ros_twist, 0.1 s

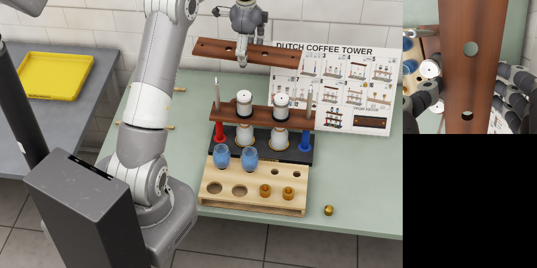R 706 94 342, 3 1 -100, 95 30 3, 74, tips 0 -51 176, 30 46 178, 0 46 178, -30 47 178. Base. Camera -469 -607 1451, 53 42 -74, 55 -83 -7

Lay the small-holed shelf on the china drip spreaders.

twist: {linear: {x: 0.008, y: -0.199, z: 0.079}, angular: {x: -0.03, y: 0.02, z: 0.21}}
gripper: {position: 0.059}
thumb: {thumb_x: 0.000, thumb_y: 0.000, thumb_z: 0.000}
index: {index_x: 0.000, index_y: 0.000, index_z: 0.000}
middle: {middle_x: 0.000, middle_y: 0.000, middle_z: 0.000}
ring: {ring_x: 0.000, ring_y: 0.000, ring_z: 0.000}
cmd_vel: {linear: {x: 0.000, y: 0.000}, angular: {z: 0.00}}
